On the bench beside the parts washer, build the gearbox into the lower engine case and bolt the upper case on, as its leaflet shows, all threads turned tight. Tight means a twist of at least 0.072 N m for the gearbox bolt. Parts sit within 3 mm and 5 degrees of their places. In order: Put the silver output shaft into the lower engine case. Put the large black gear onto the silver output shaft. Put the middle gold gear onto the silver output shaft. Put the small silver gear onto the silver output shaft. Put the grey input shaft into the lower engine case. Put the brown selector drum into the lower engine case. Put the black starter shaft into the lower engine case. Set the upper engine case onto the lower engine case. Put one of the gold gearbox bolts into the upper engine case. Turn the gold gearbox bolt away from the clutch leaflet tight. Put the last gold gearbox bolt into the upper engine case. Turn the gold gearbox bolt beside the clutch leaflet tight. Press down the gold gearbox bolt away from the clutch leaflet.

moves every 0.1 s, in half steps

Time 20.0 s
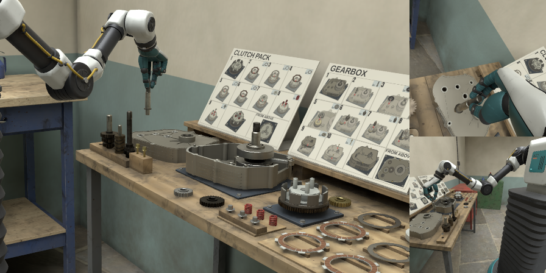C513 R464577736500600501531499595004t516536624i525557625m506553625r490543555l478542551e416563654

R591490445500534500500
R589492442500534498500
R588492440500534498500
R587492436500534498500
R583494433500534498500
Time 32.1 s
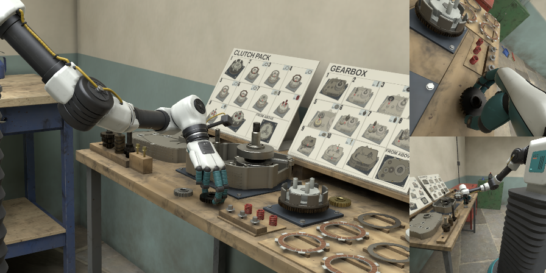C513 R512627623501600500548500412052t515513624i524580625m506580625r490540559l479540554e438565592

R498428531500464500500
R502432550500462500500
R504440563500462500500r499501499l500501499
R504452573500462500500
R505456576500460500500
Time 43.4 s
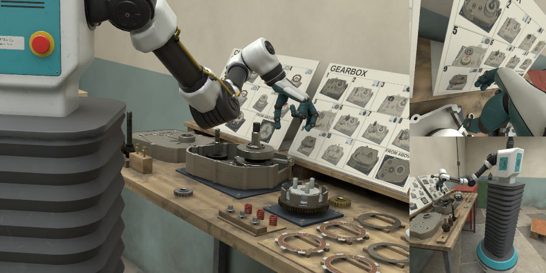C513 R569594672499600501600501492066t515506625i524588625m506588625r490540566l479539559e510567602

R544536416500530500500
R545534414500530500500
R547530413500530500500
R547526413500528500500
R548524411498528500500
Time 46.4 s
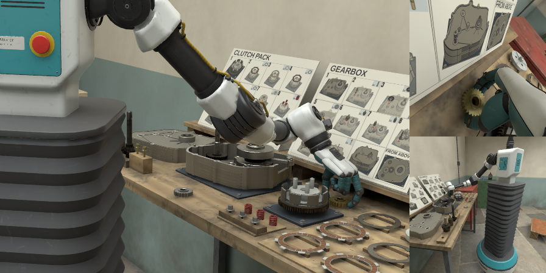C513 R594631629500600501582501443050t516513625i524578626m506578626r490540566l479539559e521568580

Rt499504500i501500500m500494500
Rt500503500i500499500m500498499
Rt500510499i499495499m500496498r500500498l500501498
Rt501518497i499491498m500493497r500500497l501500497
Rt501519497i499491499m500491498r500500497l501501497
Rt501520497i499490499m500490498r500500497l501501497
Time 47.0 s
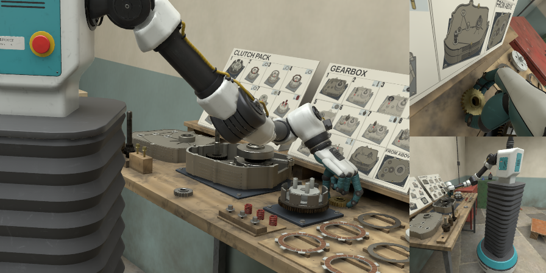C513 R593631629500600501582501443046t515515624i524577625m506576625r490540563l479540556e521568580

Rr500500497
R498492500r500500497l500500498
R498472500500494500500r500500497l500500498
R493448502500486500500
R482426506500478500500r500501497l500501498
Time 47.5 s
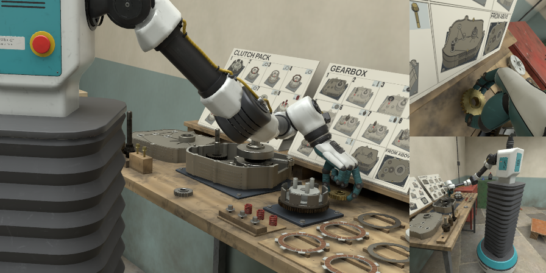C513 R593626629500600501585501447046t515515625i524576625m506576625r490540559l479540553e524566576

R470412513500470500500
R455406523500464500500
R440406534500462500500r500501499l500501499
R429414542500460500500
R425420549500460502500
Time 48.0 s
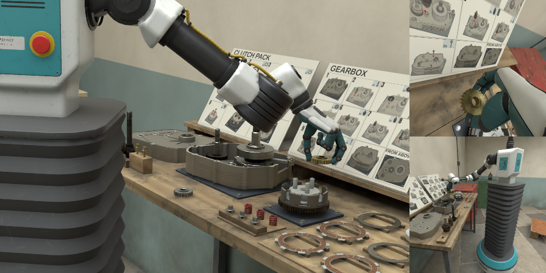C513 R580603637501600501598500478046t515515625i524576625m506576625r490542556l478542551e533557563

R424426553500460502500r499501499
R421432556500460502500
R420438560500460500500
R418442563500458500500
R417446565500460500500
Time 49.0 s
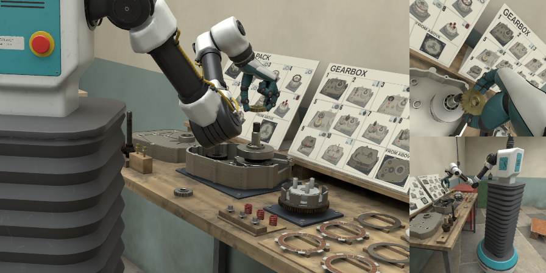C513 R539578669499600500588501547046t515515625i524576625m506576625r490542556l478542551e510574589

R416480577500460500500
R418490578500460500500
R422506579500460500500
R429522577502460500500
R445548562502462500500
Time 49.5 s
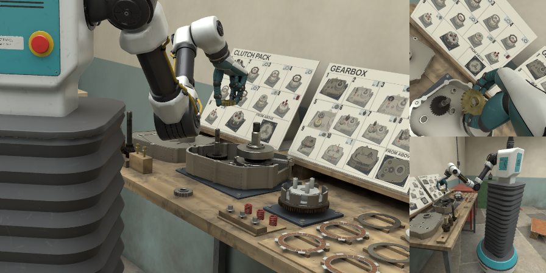C513 R520580689499600499567501574046t515515625i524576625m506576625r490542556l478542551e488576606

R462568544502466500500
R480574522502480500500t502520496r500501500
R492562506502492500500
R498534500
R499510498
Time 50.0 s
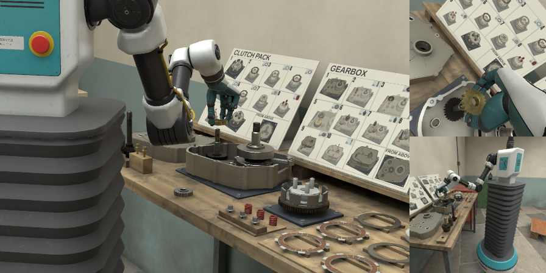C513 R516595694499600500557501582046t515515624i524577626m506576625r490543556l478542551e484579603

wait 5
R499496498
hold
hold
R499502498
R497510497
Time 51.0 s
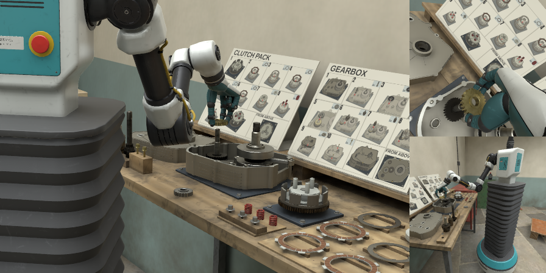C513 R516595694499600500557501582046t515515624i524577626m506576625r490543556l478542551e484579603

R497512497
R496508499
R498508500
R498512500
R499520498
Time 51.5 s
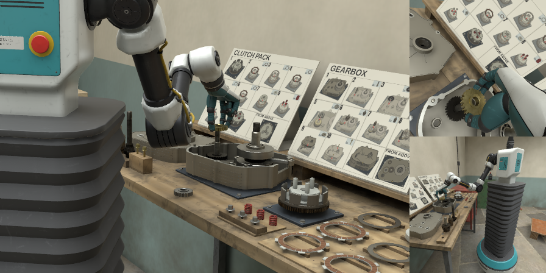C513 R516599694499600500557501582046t515515624i524577626m506576625r490543556l478542551e484580602

R497524497
R497528497
R498528500
R499524498
R499516498
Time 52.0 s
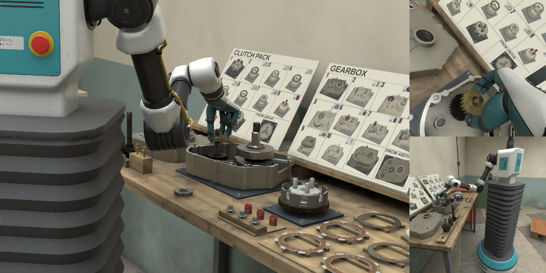C513 R516606694499600500557501582046t515515624i524577626m506576625r490543556l478542551e483581599

R499520498
R498526500
R497532497
R499530498
R499522498
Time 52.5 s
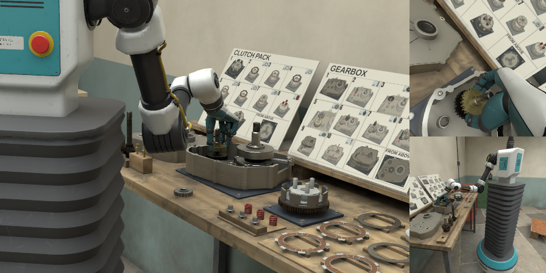C513 R516615694499600500557501582046t515515624i524577626m506576625r490543556l478542551e482582598

R498510500
R496500499
hold
hold
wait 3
R496498499
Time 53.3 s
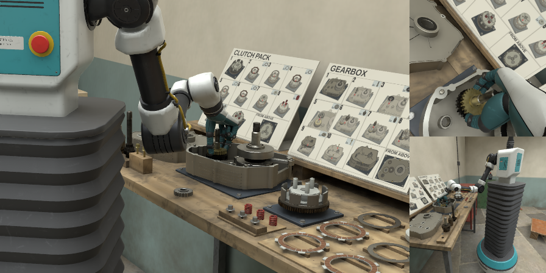C513 R516616694499600500557501582046t515515624i524577626m506576625r490543556l478542551e482583597

hold
hold
hold
R499500498t501510499i500495499m500495499
Rt500499500i500499500m500499500
Rt500498500i500502500m500502500
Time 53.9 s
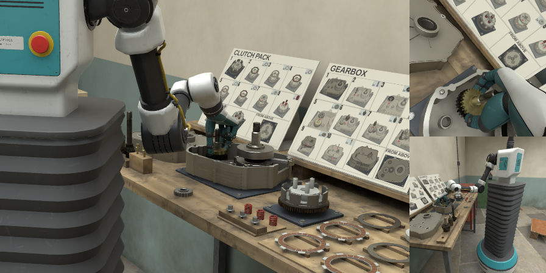C513 R516616694499600500557500582048t515514624i524577625m506576625r490543556l478542551e482583597

R498494500500498500500t500497500i500504500m500504500
R498474500500490500500t500492500i500510500m500510500r500499502l500499501
R498446500500478498500t500493500m500509500r500500504l500500503
R499424498500470498500t500496500r500499504l500499503
R497416495500464500500i500501500m500501500r500497504l501498506
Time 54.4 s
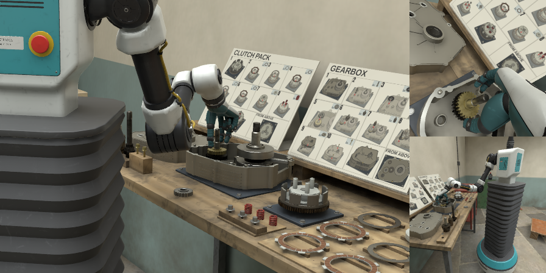C513 R516608694500600500546500589066t515506624i524587626m506587625r490542560l478541554e485582598

R493414486500462500500t500501500r500498504
R488420474500462500500r500498503l500500503
R479444453500464500500r500500502l500500502
R471470435500462500500r500500502
R468496426500462502500
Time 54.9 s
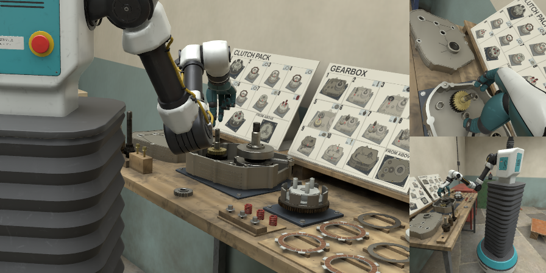C513 R513593685500600500515500599065t515507624i524587626m506587626r490540564l478539559e497580591

R466510423500462502500r500501502
R466520425500462502500
R466522425500462500500
R465524427500462500500
R465526429500464502500
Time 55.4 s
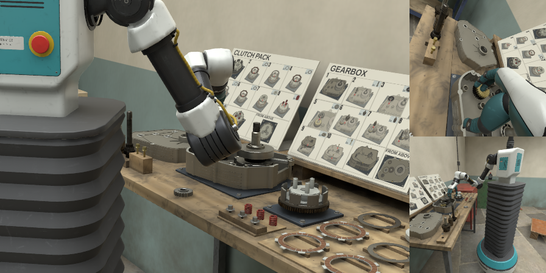C513 R505597666501600501481499598065t515507624i524587626m506587626r490541566l478539559e510578568

R467528429498464501500
R466528431500462502500
R468530434500462500500
R468532434500462500500
R468536438500462502500
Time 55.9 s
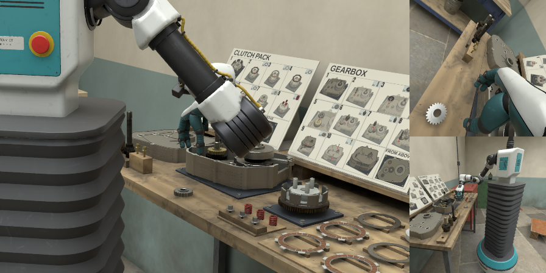C513 R497605649501600501451500587065t515507624i524587626m506587626r490541566l478539559e523566550

R471542445500464502500
R479548460500468500500
R486550476500472500500
R492532492498482500500
hold
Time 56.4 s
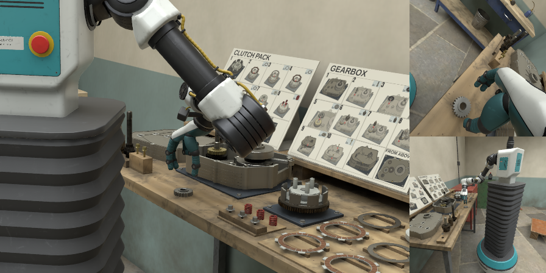C513 R493616639500600501430500571065t515507624i524587626m506587626r490541566l478539559e522566545

hold
R498498501500500502500
hold
R498498500500500500500
hold
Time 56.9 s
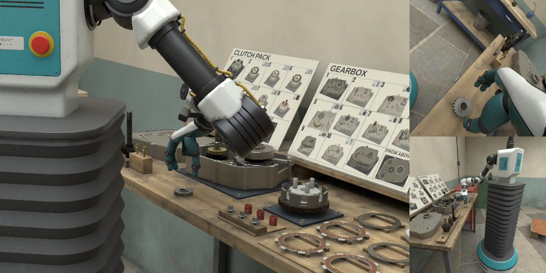C513 R493616639500600501429499571065t515507624i524587626m506587626r490541566l478539559e522566545

hold
hold
hold
R499498506
hold
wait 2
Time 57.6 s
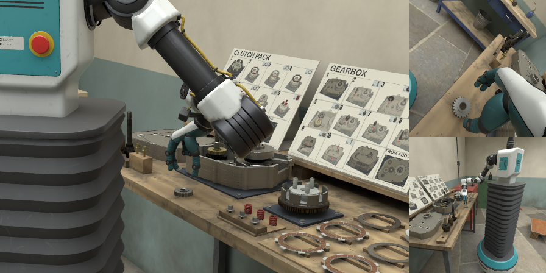C513 R493616640500600501429500571065t515507624i524587626m506587626r490541566l478539559e522566545

R498516501
R498536500t500505500i499498500m500497500r500500499
R498548500t500502500m500498500r500499500
R500550502t500505500i500498500m500497500r500500499
R498546501t500499500m501500500r500500501
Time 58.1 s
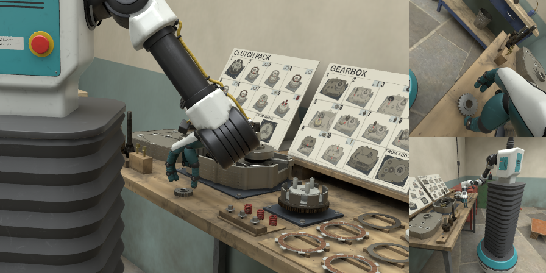C513 R493625639500600500429500571059t515510624i523585626m506584626r490540566l478539559e514572545

R498538501r500500501
R498522501m500501500r500500501
Rr500500499
Rr500500499
R498498500
hold
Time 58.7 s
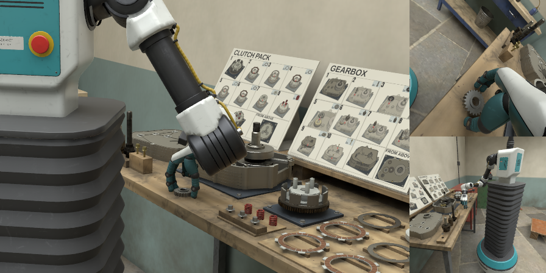C513 R493631639500600501429500571061t515509624i524585626m506585626r490540566l478539559e510576545

Rt500505500i500496500m500495500
hold
Rt500505500i500495500m500495500
Rt500504500i500495500m500495500
Rt500504500i500495500m500495500
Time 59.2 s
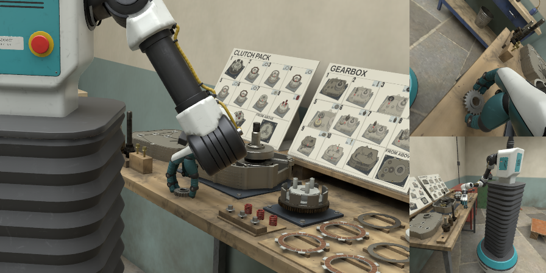C513 R493631639500600501429500571047t515515624i524578626m506577626r490540566l478539559e510576545

Rt500504500i500495500m500494500
Rt500504500i500494500m500494500
Rt500499500i500494500m500494500
Rt500503499i500498499m500498499
Rt500511498i499497499m500497498r500500498l501500498
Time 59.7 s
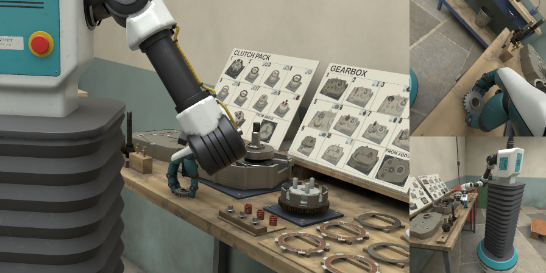C513 R493631639500600501429500571042t515516624i524573625m506572625r490540566l478539559e510576545

Rt501519497i499495499m500495498r500500497
Rt501519497i499493499m500493498r500500497l501500497
Ri499491499m500491498r500500497
Ri499490498m500490497r500500497l501500498
R498486501r500500497l500500498
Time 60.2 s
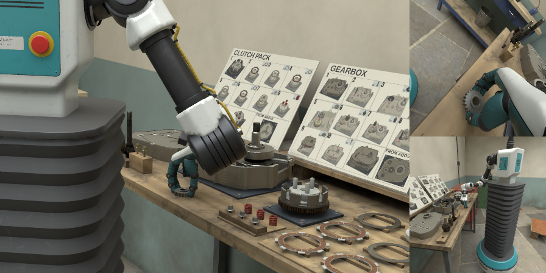C513 R493631639500600501429500571039t515519624i524573626m506573625r490540562l479539556e510576545

R499464504r500500497l500500498
R502438515500498500500
R508424531r500501497l500501498
R517422554500496500500
R526430577500496500500
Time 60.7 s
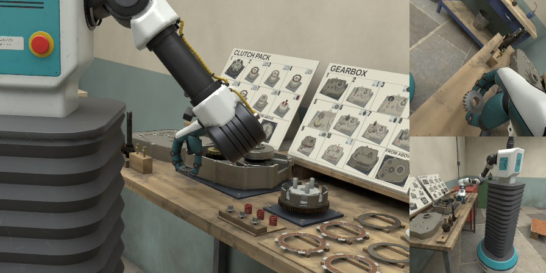C513 R496615647500600501428500569039t515518624i524573625m506572625r490541557l479540552e519570551

R534438593500496500500r500501499l500501499
R536444600500494500500
R538444601500492500500
R539444597500492500500r499501499l500501499
R540442595500492500500
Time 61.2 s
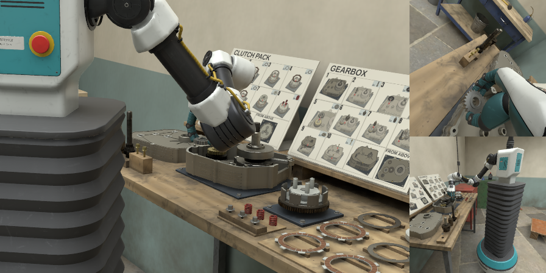C513 R506602672499600500424499565039t515518624i524573625m506572625r490542556l478542551e516572578

R540440593500490498500
R539442591500488498500
R539444589500488498500
R531468570500492500500
R519504540502494499500
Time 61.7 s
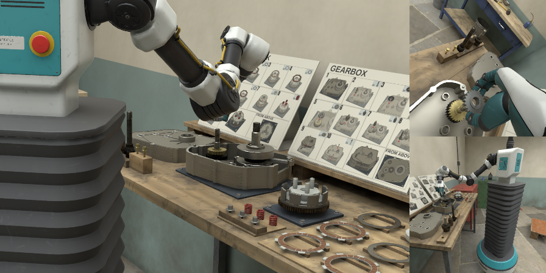C513 R515592693499600500418500558039t515518624i524573625m506572625r490542556l478542551e510563609

R507524514
R501516502
hold
hold
hold
hold
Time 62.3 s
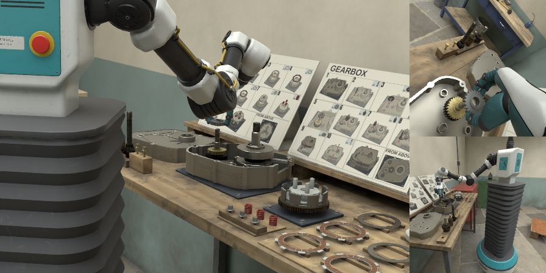C513 R516595694500600501418500557039t515518624i524573625m506572625r490542556l478542551e508562611

hold
R497494495
hold
Rt502518496r500501500
hold
R499494498
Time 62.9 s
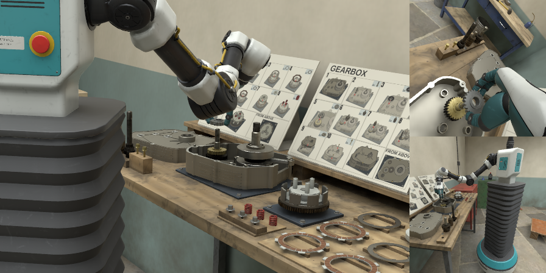C513 R516595694500600501418500557039t516518624i524573625m506572625r490543556l478542551e508562610

hold
R497496497
R495502497
R494510499
R496510499
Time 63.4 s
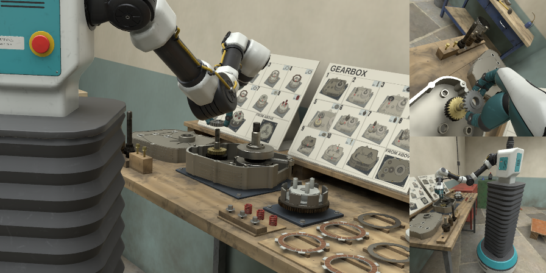C513 R516596694500600501418500557039t516518624i524573625m506572625r490543556l478542551e508563610

R496508499
R497508497500500500500
R497512497
R499518498
R498524500
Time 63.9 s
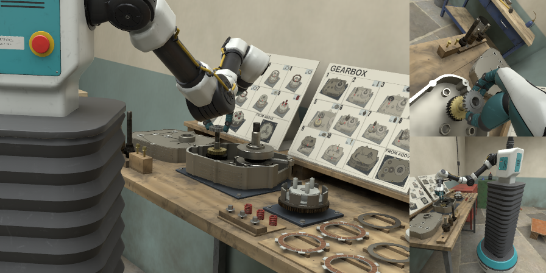C513 R516600694500600501418500557039t516518624i524573625m506572625r490543556l478542551e507564610

R496530499
R497530497
R499524498
R499516498
R497518497
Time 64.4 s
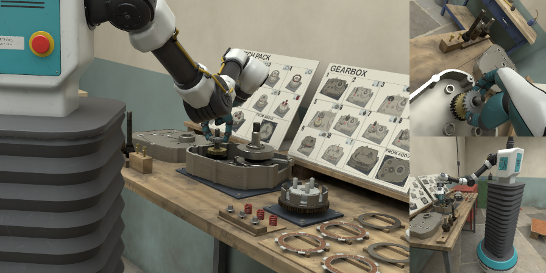C513 R516608694500600501418500557039t516518624i524573625m506572625r490543556l478542551e505565610

R497522497
R499520498
R499510498
hold
hold
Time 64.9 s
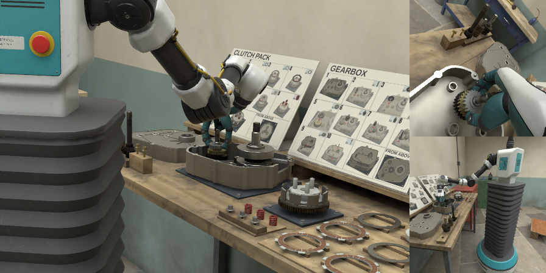C513 R516612694500600501418500557039t516518624i524573625m506572625r490543556l478542551e505565610

R497496497
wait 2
R498496500t500509499i499496499m500496499
Rt500501500i500500501m500499500
Rt500498500i500502500m500502500
R497492497t500496500i500504500m500504500
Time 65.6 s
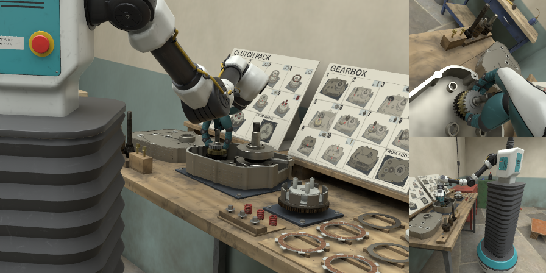C513 R516612694500600501418500557043t516516624i524575626m506574625r490543556l478542551e504565610

R497476497t500491500i500510500m500511500r500499502l500499501
R499456498i500508500r500497503l501497503
R499436498t499497500m500506500r500498506l501497504
R494426500500502500500m500501500r500499504l501499505
R475424510l500500504
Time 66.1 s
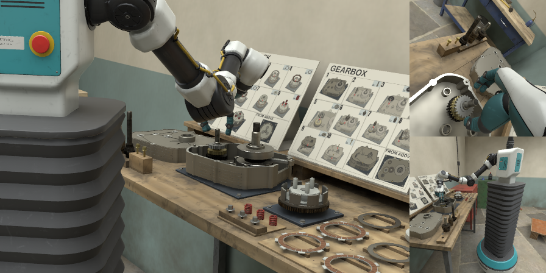C513 R515600694500600501418500558059t515510624i524583626m506584626r490540562l479539556e507564610

R453428523498502501500r500500502l501499503
R433444536r500500502l500500502
R425462541r500500502l500500502
R436488533r500500502
R456506520r500500502
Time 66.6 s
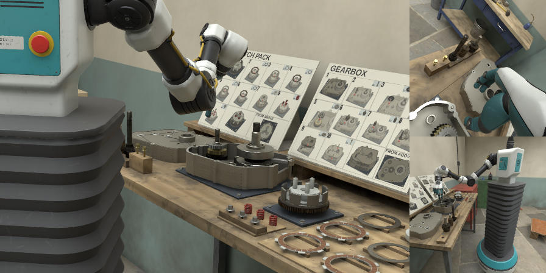C513 R501590702499600500419500558059t515510624i524583626m506584626r490540564l478539559e497562619

R480510507
Rr500500501
hold
hold
hold
R496498499 B501503500
